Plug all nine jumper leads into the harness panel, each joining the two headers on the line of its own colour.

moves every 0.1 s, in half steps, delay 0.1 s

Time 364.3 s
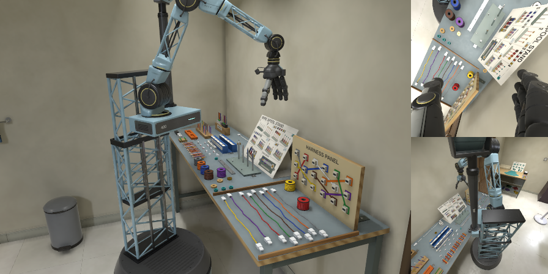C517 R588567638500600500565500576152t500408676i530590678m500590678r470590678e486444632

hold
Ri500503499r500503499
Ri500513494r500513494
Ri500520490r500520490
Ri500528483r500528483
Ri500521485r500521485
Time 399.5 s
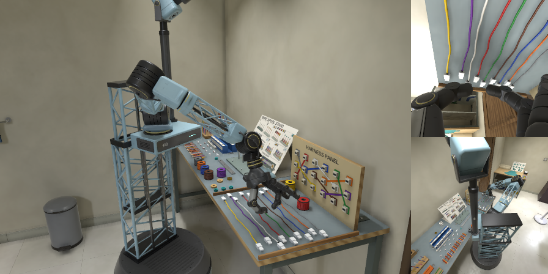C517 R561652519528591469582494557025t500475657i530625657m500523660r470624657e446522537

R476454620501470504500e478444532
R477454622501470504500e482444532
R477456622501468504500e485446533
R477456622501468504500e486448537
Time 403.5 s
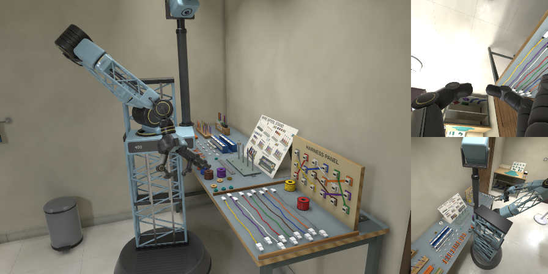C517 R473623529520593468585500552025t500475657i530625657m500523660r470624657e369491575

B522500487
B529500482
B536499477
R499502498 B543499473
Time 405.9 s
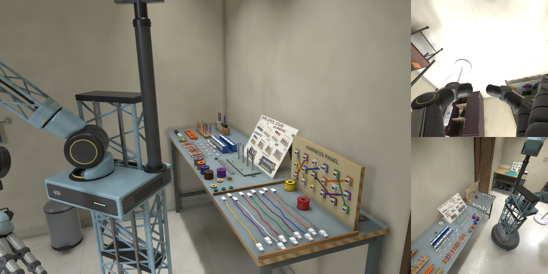C517 R367623387498593463600500494025t500475657i530625657m500523660r470624657e308491483

R504498500 B522499487
B514499491
B507499496
B502499500
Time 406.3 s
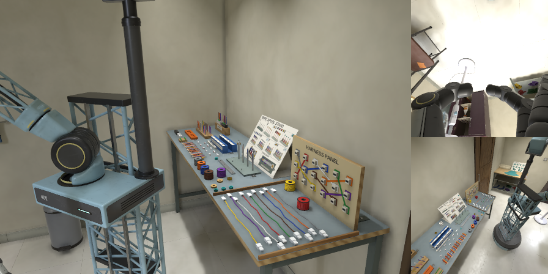C517 R360623380497593463600500491025t500475657i530625657m500523660r470624657e304491479

B500499504
B499499510
B499499515
B500499521
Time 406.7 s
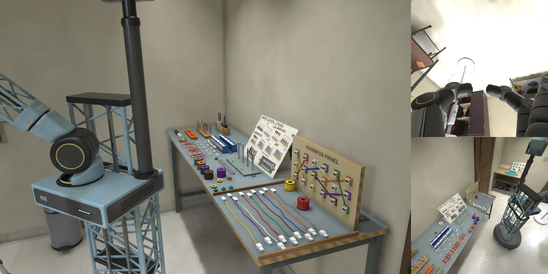C517 R363623380498593463600500493025t500475657i530625657m500523660r470624657e305491477

B500499526
B500499532
R502500499 B500499537
B500499541
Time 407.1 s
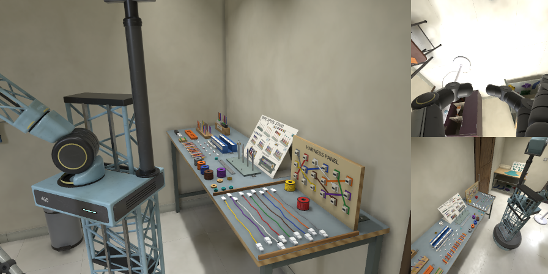C517 R374623378501593463600500502025t500475657i530625657m500523660r470624657e309491469

B500499546
B500499550
R503500501 B500499555
B501499558
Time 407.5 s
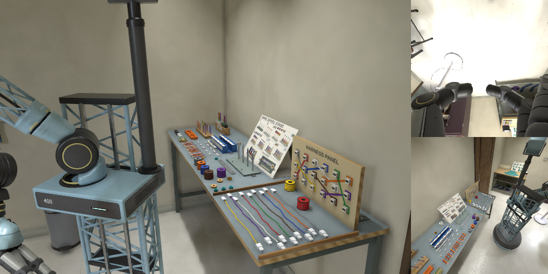C517 R393623376506593463599500515025t500475657i530625657m500523660r470624657e316491457

B501499562
B501499566
B500499569
B500499572
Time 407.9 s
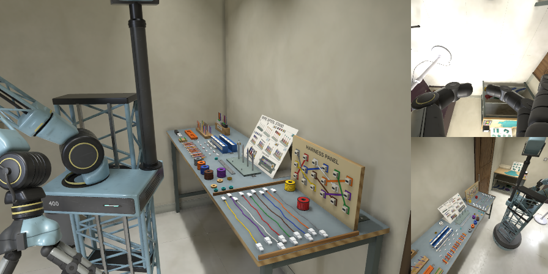C517 R419623378513593465594500533025t500475657i530625657m500523660r470624657e328491443

B501499574
B501499576
B501499579
B501499581
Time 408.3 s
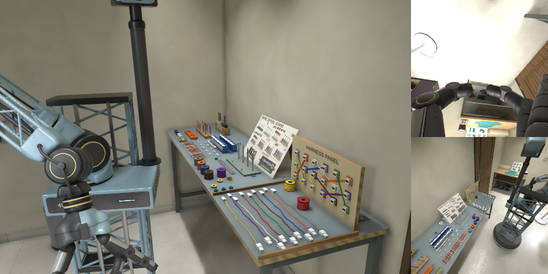C517 R448623386520593469585500553025t500475657i530625657m500523660r470624657e346491430

B501499582
B501499583
B501499584
B501499584
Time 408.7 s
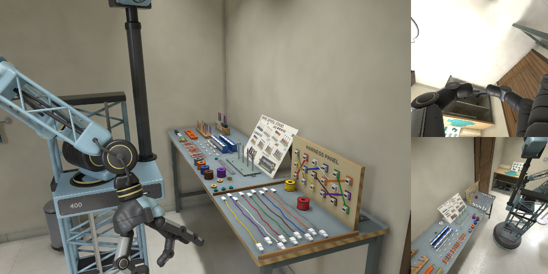C517 R476623403527593474569500572025t500475657i530625657m500523660r470624657e368491420

B501499584
B501499584
B501499584
B501499582
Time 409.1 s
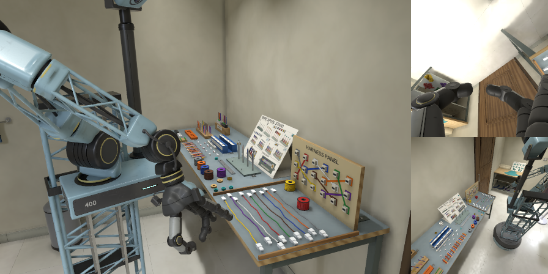C517 R501623426532593482549500587025t500475657i530625657m500523660r470624657e391491416

B501499581
B501498580
B501498578
B501498575
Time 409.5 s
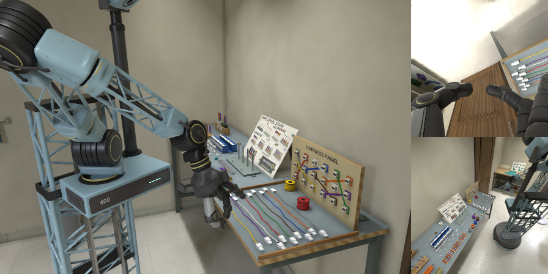C517 R519623454536593490527500596025t500475657i530625657m500523660r470624657e414491418

B501498573
B501498570
B501498567
B501498564
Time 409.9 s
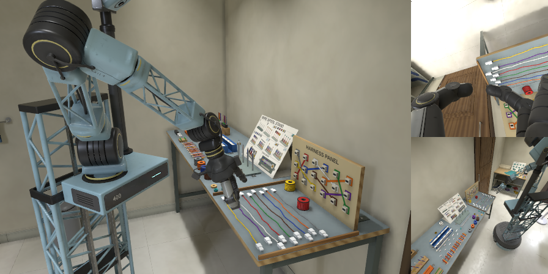C517 R528623481537593498507500600025t500475657i530625657m500523660r470624657e433491424

B501498561
B501498557
B501498552
B501498548
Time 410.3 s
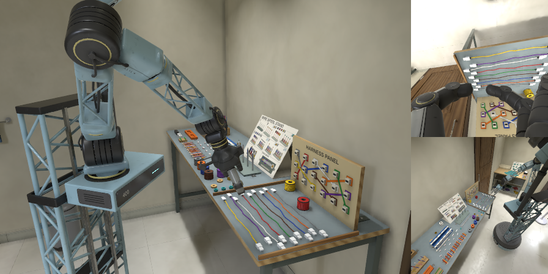C517 R532623505537593504489500599025t500475657i530625657m500523660r470624657e448491432

B501498543
R499500498 B501498539
B501498534
B502498529
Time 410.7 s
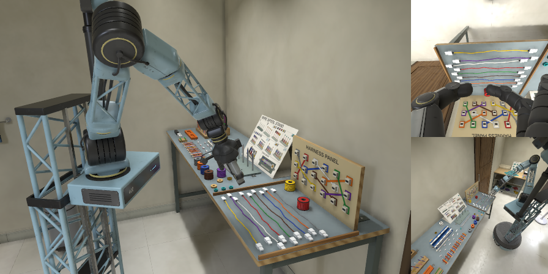C517 R532623521536593508478500598025t500475657i530625657m500523660r470624657e455491437

B502498524
B502498520
B502498515
R501498497 B502498509
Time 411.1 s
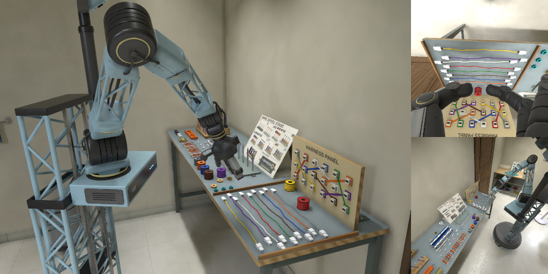C517 R531623531535593511470500595025t500475657i530625657m500523660r470624657e461491442

R501500497
hold
hold
hold
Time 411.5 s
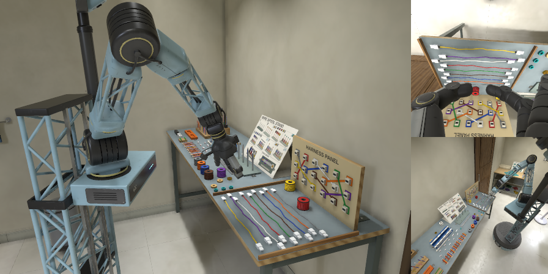C517 R531623532535593512469500595025t500475657i530625657m500523660r470624657e462491443

R505510490500512500500 B500500500
R510524475502526499500
R516540462502540499500e525508510
R521552447502552499500e540520504
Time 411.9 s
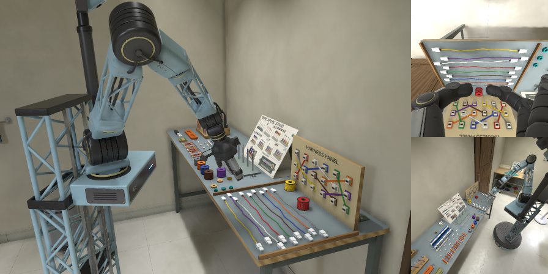C517 R532627529537593508481499598025t500475657i530625657m500523660r470624657e464491444

R526560439501562497500e554534501
R528564436501568497500e561544497
R528568432501574497500e566556493
R532572424499578496500e569566491
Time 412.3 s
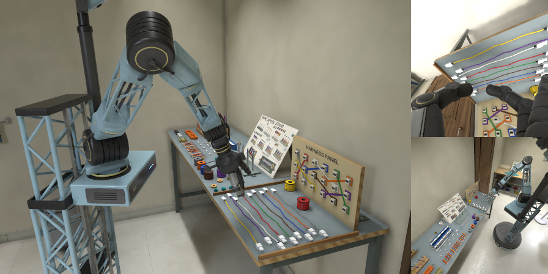C517 R538640516538592492527497596025t500475657i530625657m500523660r470624657e476500443

R533576422499580496500e569574491
R533578422499580496500e567576490
R530574425499578496500e561574492
R528566432497572497500e551570494
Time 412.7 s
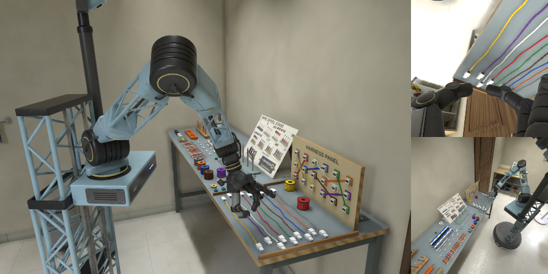C517 R544656499530591473575495566025t500475657i530625657m500523660r470624657e490516440

R522554445497558497500e539558496
R516538462497540497500e526540497
R509520478499524498500
R503508490
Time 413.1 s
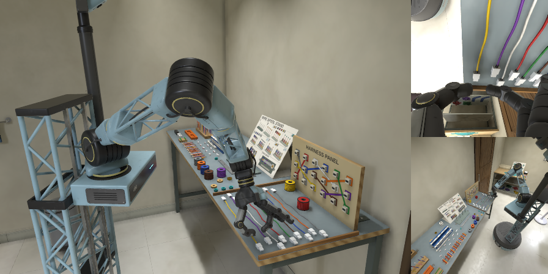C517 R548666489519591462594494533025t500475657i530625657m500523660r470624657e495525439

hold
hold
hold
R497514497
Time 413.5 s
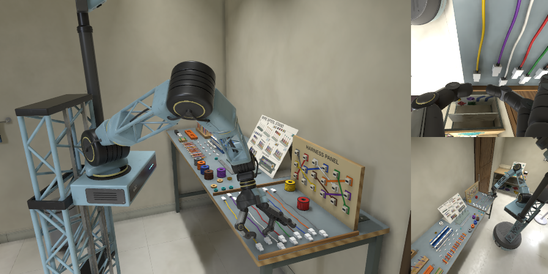C517 R548666488518591462595494531025t500475657i530625657m500523660r470624657e495525439

R496530495
R495542493
R497544492e515534494
R498536494e512532493
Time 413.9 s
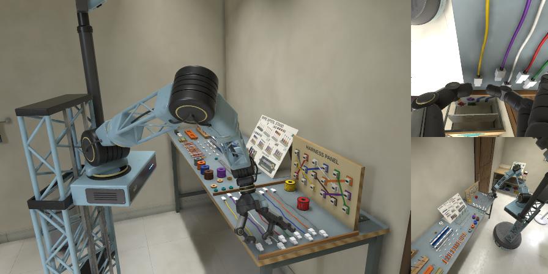C517 R548672487518591462595494531025t500475657i530625657m500523660r470624657e497529439

R500524496e509526497
R501512497
Ri500502498
R502508499500502500500t500500502
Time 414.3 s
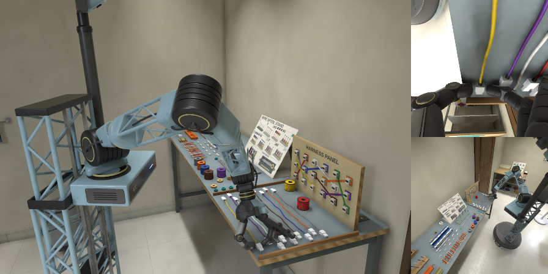C517 R548676486518591462595494532024t500475656i530625656m500523660r470624657e499533438

Rt500500503
Ri500499501
Rm500498500
R503510501t500503502i500498502m500495500
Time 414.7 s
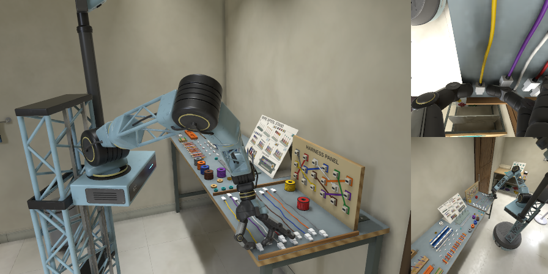C517 R547676486517591461595495531023t500476656i530626655m500523660r470624657e499533438

R503512503m500495500
Rm500495500
Rt500503502m500495500
R504512500m500495500
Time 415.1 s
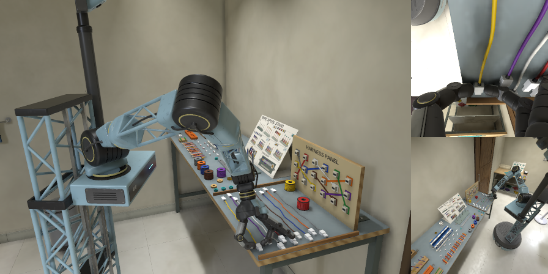C517 R547676486517591461595495531017t500478656i530626656m500518660r470624657e499533438

Rt500498501m500499499
Rt500507497i500497503m500485491r500497503
Rt500517491i500494505m500472480r500493506
R503508501t500525486i500490508m500463471r500493506
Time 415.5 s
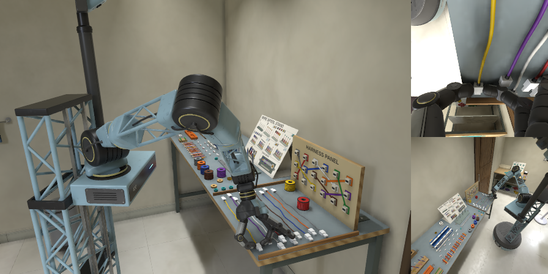C517 R548677486518591462595494531012t500478655i530625657m500514658r470623658e499533438

R500502500i500492507r500492506
R500492500r500492506
R500478500t500525485i500492506m500463470r500492506
R500464500i500491507m500462470r500492505
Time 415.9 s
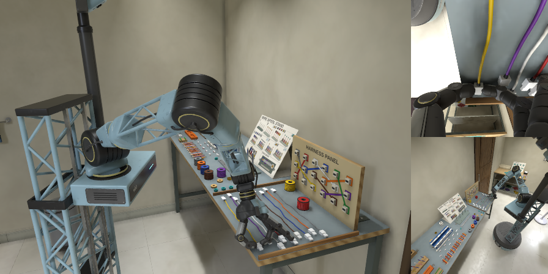C517 R548676486519591462595493531011t500480656i530621660m500514659r470615665e499533438

R500456500t500522487i500492506m500465474r500492505e482466503
R500458500t500519489i500492505m500469478r500492505e482472498
R499468498t500515491i500492505m500473482r500492505
Rt500512494i500492505m500477487r500491505
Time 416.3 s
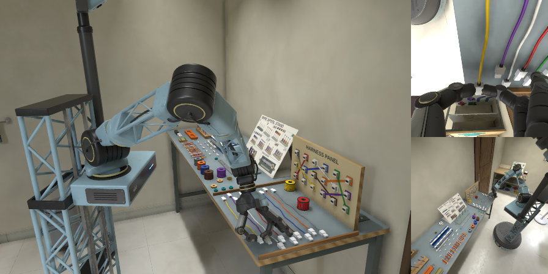C517 R548667486518591462595494531011t500480657i530609669m500515660r470604672e495525438

R500496500t500511495i500492505m500479488r500494503
hold
hold
Rt500512494i500510493m500480488r500509495
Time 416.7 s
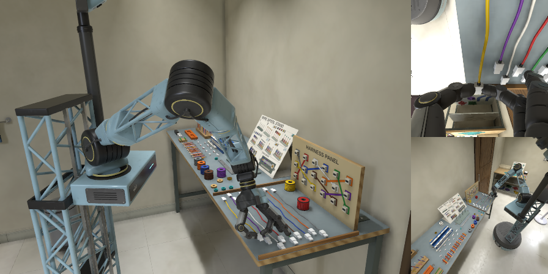C517 R548666486518591462595494531011t500480657i530600675m500514660r470597676e494524439

Ri500519487r500521486
Ri500521485r500523484
Ri500518486r500521484
hold
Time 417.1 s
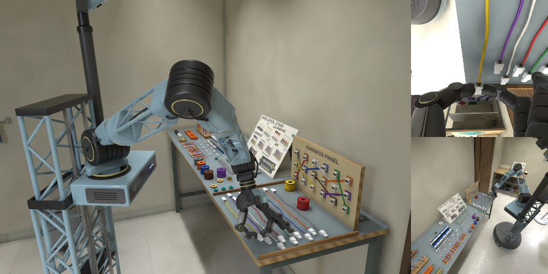C517 R548666486518591462595494531011t500480657i530616664m500514660r470614665e494524439

hold
Ri500501499
hold
hold
R500482500
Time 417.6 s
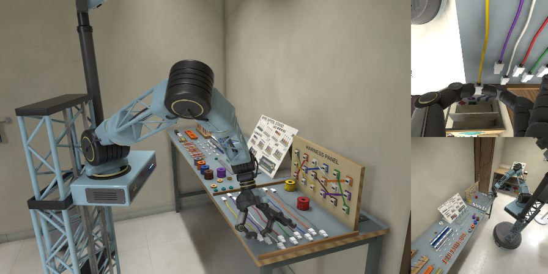C517 R548666486518591462595494531011t500480657i530626656m500514660r470626656e494524439

R501460497497500499500
R501430497e467446510
R502408499496500500500e455432512
R499390503e445420518
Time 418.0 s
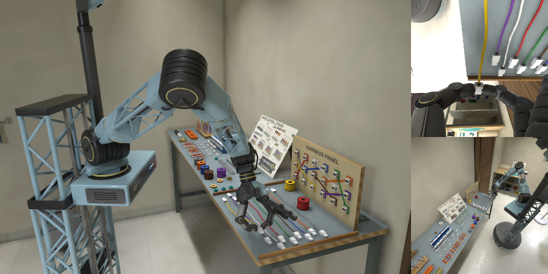C517 R548652486519590460595494531011t500480657i530626656m500514660r470626656e488514441

R496380508496498501500e438416523
R494378517498496501500e435418526
R492380524498496501500e436424528
R490380531498496501500e436428530
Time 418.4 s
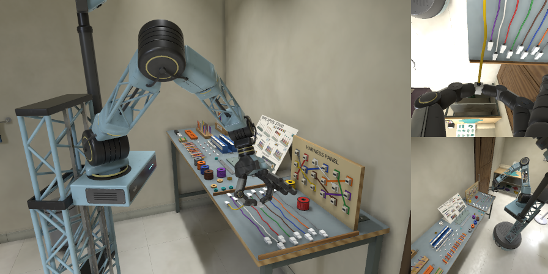C517 R547630488520589459594494533011t500480657i530626656m500514660r470626656e478501444

R489382538500494500500e436434530
R484388549500488500500e439440531
R481396558500484500500e443450532
R478406572500478500500e451458529
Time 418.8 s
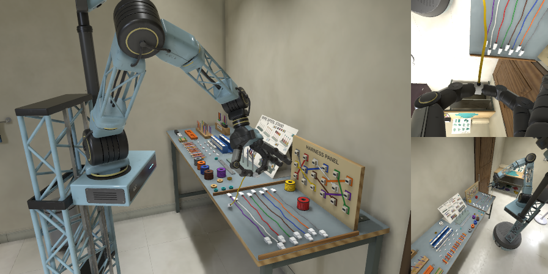C517 R544603499523589461591494541011t500480657i530626656m500514660r470626656e461483452

R477412581501470502500e456468520
R479422576499456503500e456482497
R484432561500442500500e458504467
R495448538500432500500e464528430
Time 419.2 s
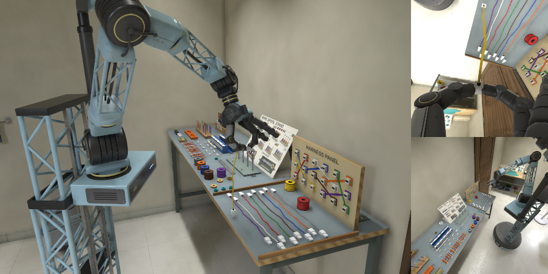C517 R539587515534589469574495567011t500480657i530626656m500514660r470626655e451479452

R505460519500428500500e474550407
R507474514502428499500e485568397
R505480519502428499500e495578400
R497488537502428499500e510578417
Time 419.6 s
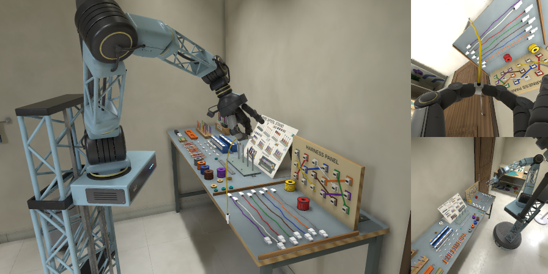C517 R540580519544589487537495593011t500480657i530626656m500514660r470626655e447488437

R491494557500430500500e527572441
R482502579500436500500e547560466
R478514591500444500500e561548486
R488546583502456499500
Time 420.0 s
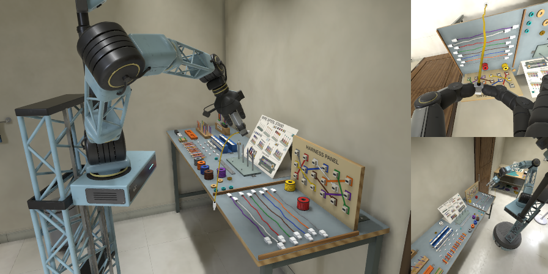C517 R537580535544589512484495599011t500480657i530626656m500514660r470626655e456504424

R507572566502468499500
R547570547e577530525
R586552536e586528536
R611536534500500500500e586528543
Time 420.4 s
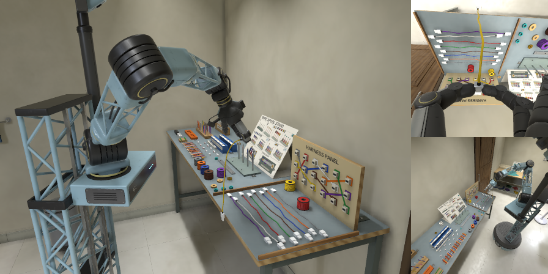C517 R546593547542589518470495595011t500480657i530626656m500514660r470626655e473511429

R619528533500500500500e583528546
R618524531e581534547
R618528531e577536546
R613542529e575544547
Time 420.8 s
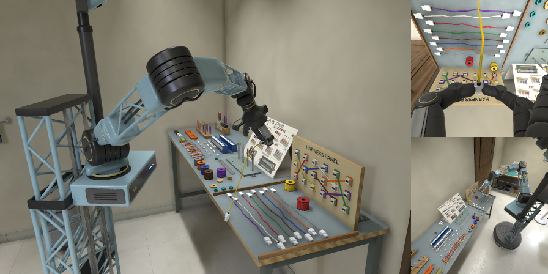C517 R567598553541589518469495595011t500480657i530626656m500514660r470626655e486516437

R606556527e572550544
R599570525e568556541
R591580522501500497500e564562540
R582590519500498500500e558566536
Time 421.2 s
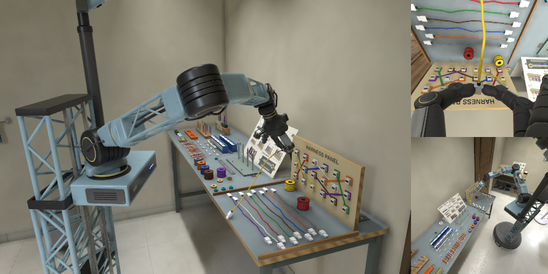C517 R589611559541589518469495595011t500480657i530626656m500514660r470626655e502527447

R572596516498498501500e556572535
R563602515498496501500e550572532
R556604513498494501500e543572531
R547602510499496503500e538572528
